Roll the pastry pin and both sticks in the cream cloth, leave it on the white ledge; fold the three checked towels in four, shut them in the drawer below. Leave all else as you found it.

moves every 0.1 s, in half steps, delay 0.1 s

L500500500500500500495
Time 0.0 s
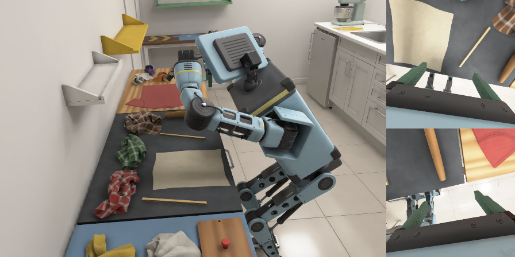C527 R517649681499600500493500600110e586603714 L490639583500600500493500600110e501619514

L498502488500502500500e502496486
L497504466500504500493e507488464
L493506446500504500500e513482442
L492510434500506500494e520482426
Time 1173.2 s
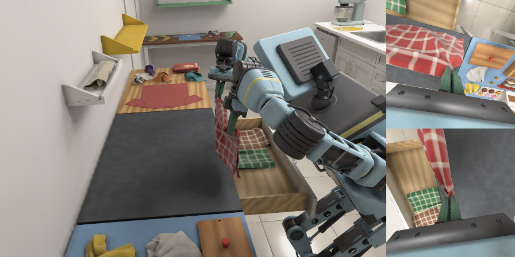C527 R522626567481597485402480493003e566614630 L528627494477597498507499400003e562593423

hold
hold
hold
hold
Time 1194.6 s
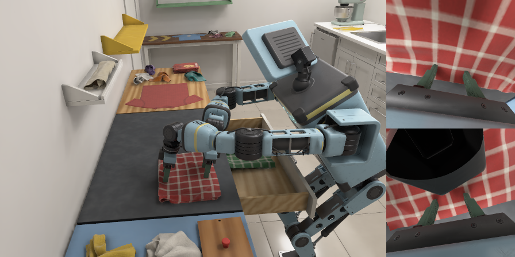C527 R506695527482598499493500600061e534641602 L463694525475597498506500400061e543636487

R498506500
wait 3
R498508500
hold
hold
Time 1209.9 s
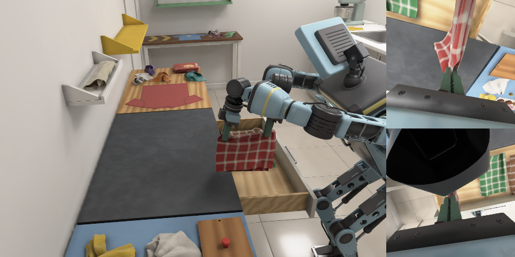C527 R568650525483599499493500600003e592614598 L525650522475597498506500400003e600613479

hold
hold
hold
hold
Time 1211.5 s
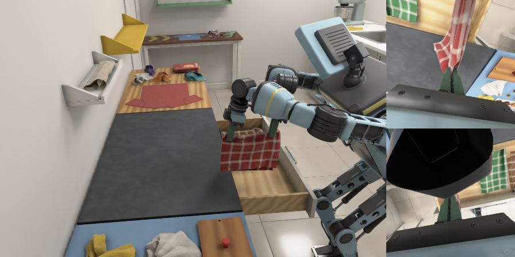C527 R576650524485599499493500600003e592612599 L533650521476597498507500400003e603612471

R566506492500500496500e504490498 L570506494502500496500
R560510489500500496500e504496492 L562508492
R544512489 L544512489500500496500
R526516487500500498500 L528516487
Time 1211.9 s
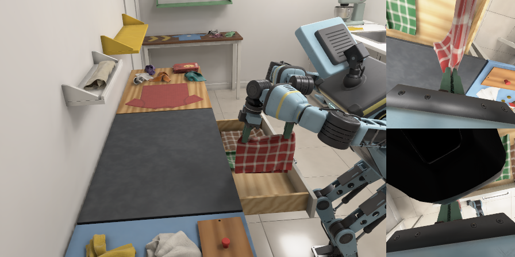C527 R589652522487599499493500600003e593610598 L546652519478598499507500400003e607612461

R516528484 L518528484
R512540482500500498500 L512540482
R508548480 L508548482
R504550482 L506552482
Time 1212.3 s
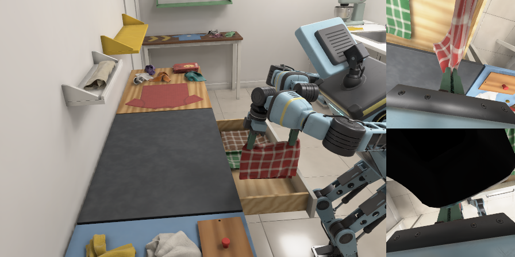C527 R592660518488599499493500600003e593615594 L549660515479598498507500400003e608616455

R504548486 L504550486
R502546488 L502546488
R500544490498500500500 L502542490498500500500
R500540492 L502542490
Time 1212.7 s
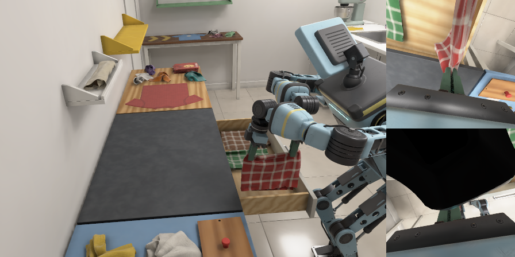C527 R592671515488599499493500600003e592621592 L550671513479598498507499400003e609621452

R500540494498500500500 L500540492e500510496
R500538494e498512500 L500538494498500500500
R500534496496500500500e496514502 L500532498e498506500
R500530500494500500500e492530512 L500530502496500500500e492510506
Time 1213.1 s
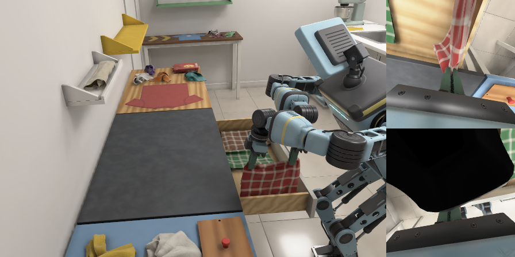C527 R593679514488599497493502600003e591625592 L550679511479598497507498400003e609624451

R500526510494500500500 L500526510494500500500e488512518
R500524518494500500500 L500522516492500500500
R497522522492500500500 L499520522492500500500
R497518526490500500500 L497518526492500500500
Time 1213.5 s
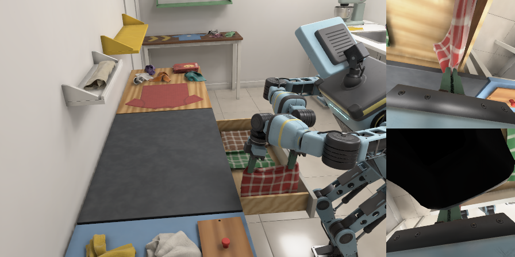C527 R592685517488599492493507600003e589630598 L550685514479597492507493400003e606626456

R497516530490500498500 L497516530490500498500
R497514532490500498500 L497514532490500498500
R497512534490498500500 L497512534490500500500
R497514536490498500500 L497512536488500500500
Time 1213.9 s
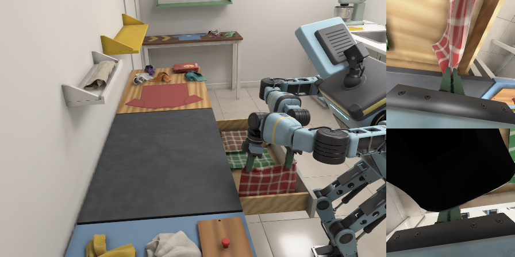C527 R592688524489598484493515599003e586633609 L549688521480597484507485401003e602626465

R497516536490500498500 L497516536488500500500
R497516534492500498500 L497518532490500500500
R497520530492500500500 L497518530492500500500
R497522528490500500500 L497520530492500500500
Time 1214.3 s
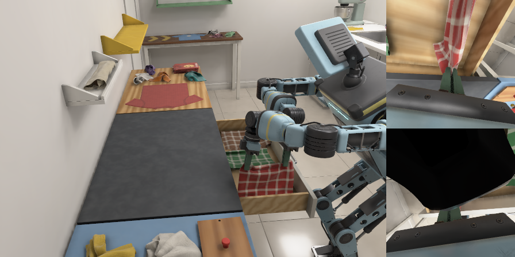C527 R591692532489597476493523597003e585637620 L549692530481595476507477403003e598628475

R499524530490500498500 L497524530490500500500
R497524530492500498500 L497526528490500500500
R497526528492500500500 L497526528490500500500
R497526526490500500500 L497524526490500500500
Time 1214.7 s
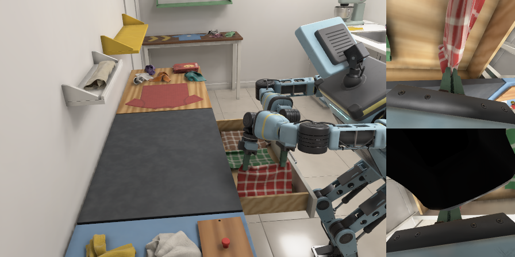C527 R591697538490595470493529595003e586643630 L548697535481594470507471405003e596631485

R497526528492500500500e507516544 L499526528492500500500
R499528530492500500500e509514542 L499528528492500500500
R497528528492500500500 L497528528492500500500
R497530530494500498500 L497528528492500500500
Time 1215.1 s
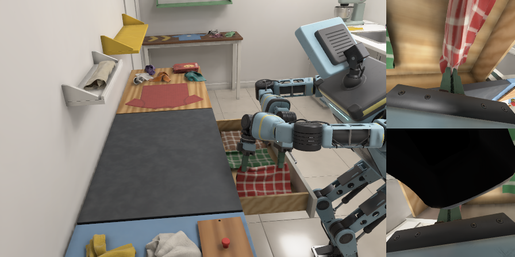C527 R590703544490593464493535593003e588647640 L548703542482592464507465407003e595635495

R499530528494500498500 L497530528492500500500
R499528526492500500500 L497528526494500500500
R499528526492500500500 L497526524494500500500
R499526524494500500500 L497524522492502500500
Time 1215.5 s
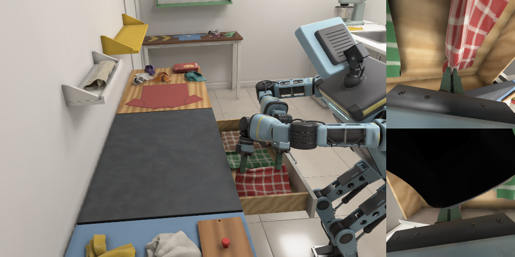C527 R590709550491591459494540591003e592652649 L547709547482590460507460408003e596640505

R497524522496500500500 L499524522
R498522520 L500522520498500500500
R498520518498500500500 L498520518
R500518516 L498518516
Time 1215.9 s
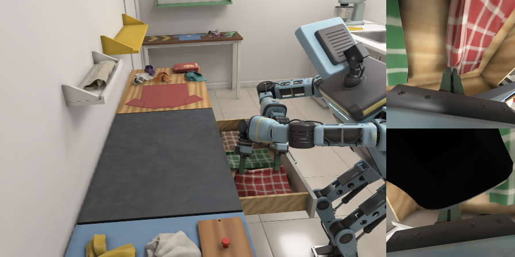C527 R590714555490590457494542590003e594655654 L547714552482589458506458409003e597644513

R500516514 L500514512
R500510510 L500512510
hold
R500502502
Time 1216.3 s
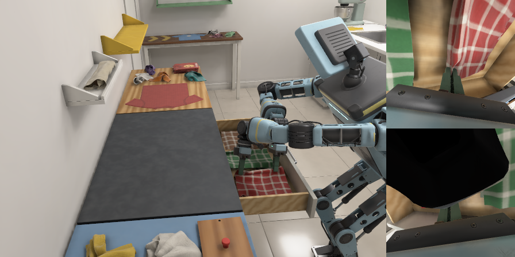C527 R590717557490590457494542590003e596656656 L547717554482589458506458409003e598646516

hold
R500500500
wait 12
Le500516498
hold
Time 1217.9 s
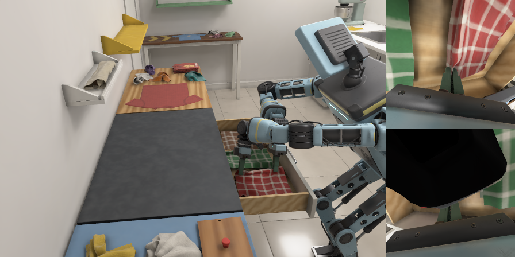C527 R589717557490590457494542590003e596656656 L547717554482589458506458409003e598647515

R500502502 L500502504e504518500
R500504506 L500502508498500500500e506518510
R500504510 L500504508e506512514
R500504510500498498500 L500504508
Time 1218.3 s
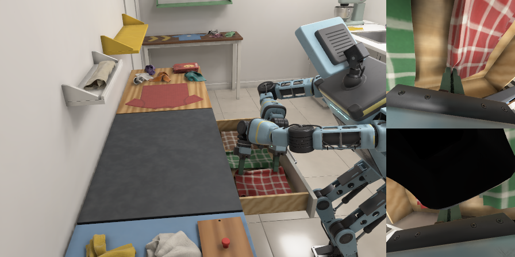C527 R589717558490590457494542590003e596656657 L547717555483589457506458410003e599650517

L500502506
hold
hold
R500500500502500500506 L498500500500500502510
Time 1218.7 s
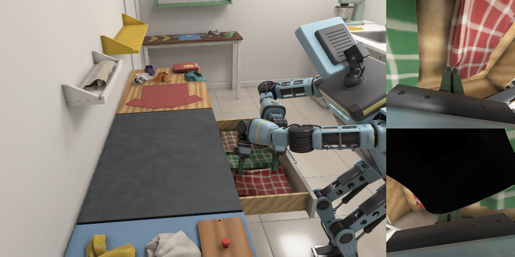C527 R589718559492590457493542590003e597656658 L547718556482589457506458410003e600651518

R500500502502502502514 L498500500500500502514
L498500502
R500500504500500500506 L500500502500500500506
R498498506506500500500 L500502506506500500500
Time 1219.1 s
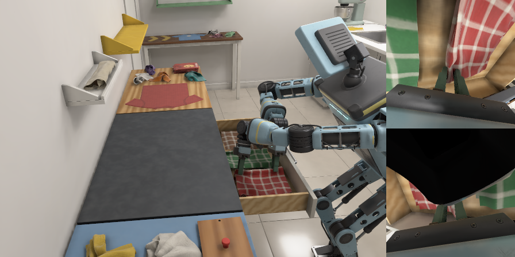C527 R589718560491591459494541591023e597656658 L547718557482589458507458409023e600651518

R498498508514500502506 L498502508514498500506
R500500508516500502500 L500500508518500500500
R498500512518500500500e485478480 L500498510518500502500
R498498516518500500500 L498498516518500502500
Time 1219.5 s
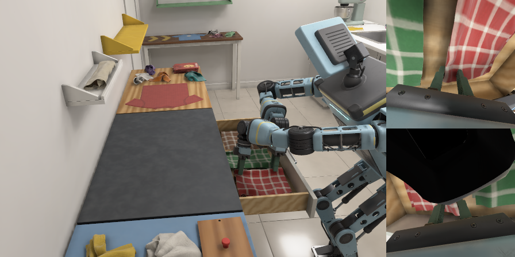C527 R589718561490594469493531595029e594653654 L546718558481593468507469405029e598650512

R498496518518500502504 L498498518518500500504
R500494518520500502500 L500496520520500500500
R500494520520500500500 L500494520520500502500
R498492518520500500500 L498492516518500502500
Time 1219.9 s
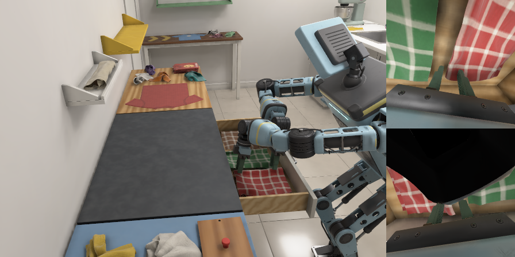C527 R589717565489598483493517598033e592649650 L546717563480596482507483402033e597651508

R498486514518500502500 L498488514518500500500
R500478512518502502500 L500480512518500500500
R500472510518500500504 L500474510518500502504
R500468506512500500500 L500468506514500502500
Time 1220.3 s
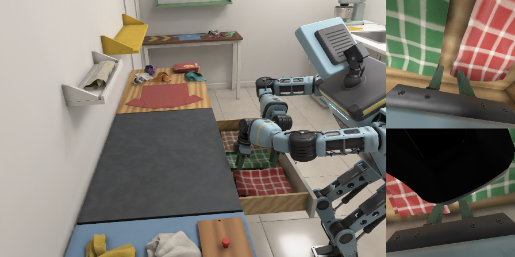C527 R589711568488599497493502600037e589645646 L546712566479598496508498400037e597650502

R500466500506500500500 L500464502508500500503
R500460496504500500500 L502460498
R500454494e496466492 L504456494
R502450492 L504450494
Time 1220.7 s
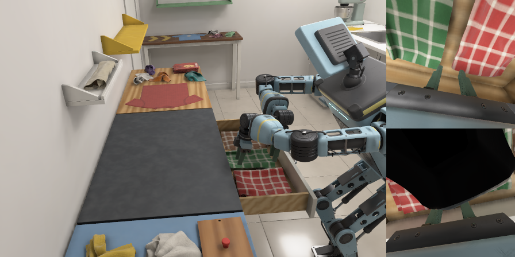C527 R589704568487599500493499600037e589639644 L546704565479598499507500400038e596646498

R500448492500500500503 L504446494
R500446492 L504446492
R500440490 L504442490
R500436490 L502436490
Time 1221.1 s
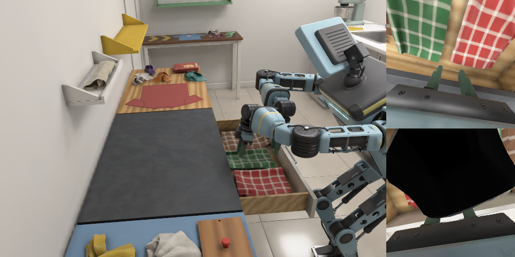C527 R589691566487599500493499600040e588632642 L547691563479598498507500400038e595639495

R500436490 L504436492
R500446492e502462494 L504446494
R500460494 L502460494
R500478496 L500478496
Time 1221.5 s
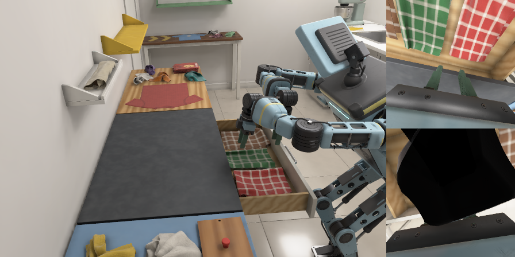C527 R589679564487599500493499600040e589625641 L548679562479598498507500400038e596632494

hold
hold
hold
hold
B491500500
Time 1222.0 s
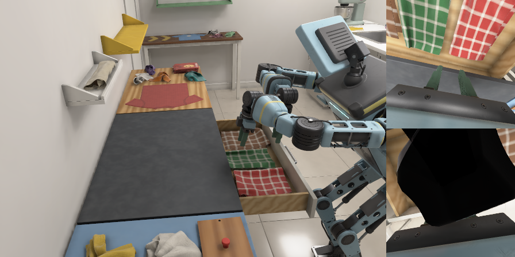C527 R589678564487599500493499600040e589624640 L548679562479598498507500400038e596632494

B475500500
B460500500
B453500501
B455500501
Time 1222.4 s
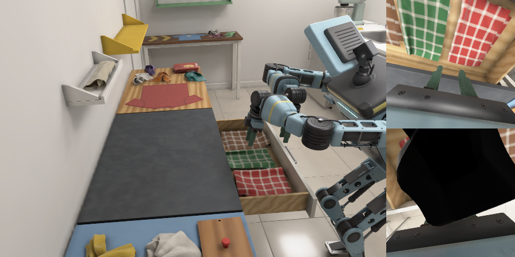C527 R604678565487599500492499600040e603624641 L564678563479598498507500400038e611632495

B464500500
B480500500
hold
hold
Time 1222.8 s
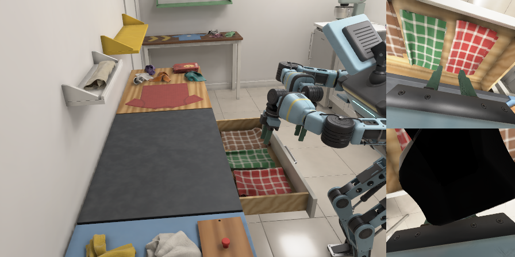C527 R615678566487599500492499600040e614624642 L574678564479598498507500400038e621632496

hold
hold
hold
hold
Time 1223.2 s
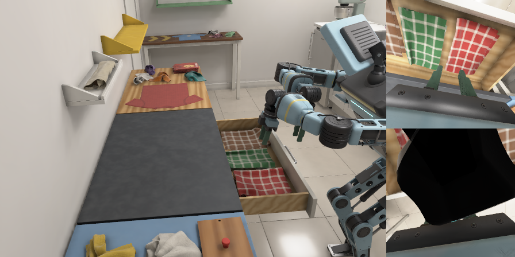C527 R614678566487599500492499600040e613624642 L573678563479598498507500400038e620632495

hold
R506504512500500500493 L502498484500500500503
R513508524500500502486 L509492468500500500505
R519514532 L511490456
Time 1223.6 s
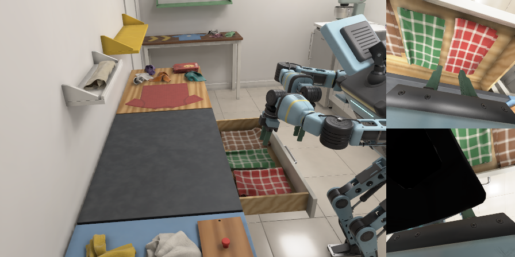C527 R615679569487599500492499600026e614625645 L574678560479598498507500400043e621632492

R521518539500500500493 L513490448
R523522543500500500500 L513488440
R525524545500500502493 L516486434500500498503
R525526545 L518486432
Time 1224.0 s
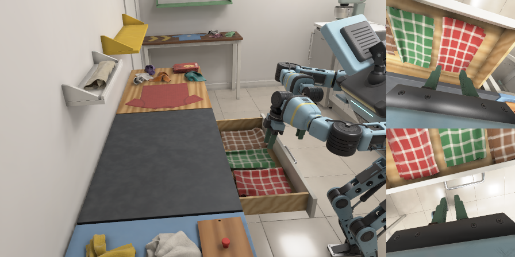C527 R620684578486599499492499600012e617628654 L577675547479598498507500400046e623631478

R523530545500500500495 L518486430
R519532540498502500500 L516486432
R517532534498502500495 L516488434500500500504
R511532524500500502500 L516488438
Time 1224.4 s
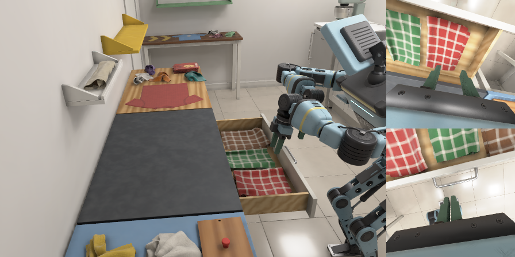C527 R625691587485599498493501600000e621633663 L580672532479598499507500400050e627630464

R506534518e508510512 L515490442
R504540514e506514508 L513490444
R502544510e506526508 L513490444500500498504
R500550510 L515488444
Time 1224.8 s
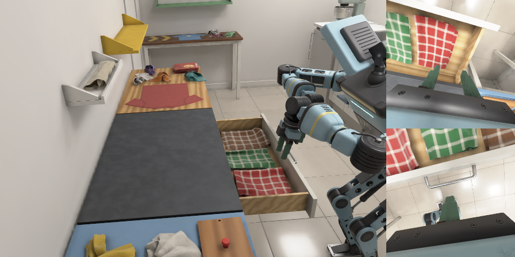C527 R626699590484599499493500600000e622637665 L583670519479598499507501400054e633630453

R500556508500500502500 L515490442
R500558508 L515492444498500500500
R500556506 L515490448498500500503
R502552506 L513490454
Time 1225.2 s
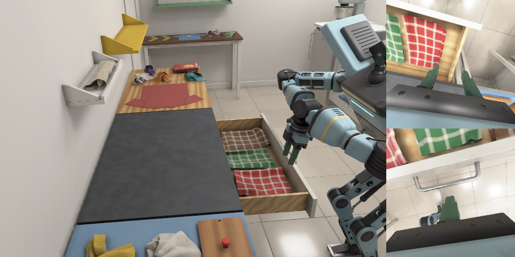C527 R626712591484599499493500600000e624645667 L587667507479598498507500400057e640630444

R502548504500500502500e502522498 L511494458
R500538504 L509496468
R500526502 L505496478
R500514502 L502496490
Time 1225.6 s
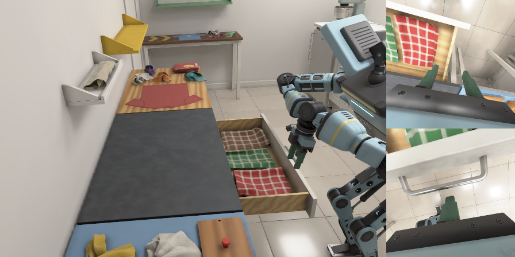C527 R626720592483599499493500600000e624649667 L588666500479598498507500400057e644630439

R500504500 L500500496500500500503
L500500500
hold
hold
hold
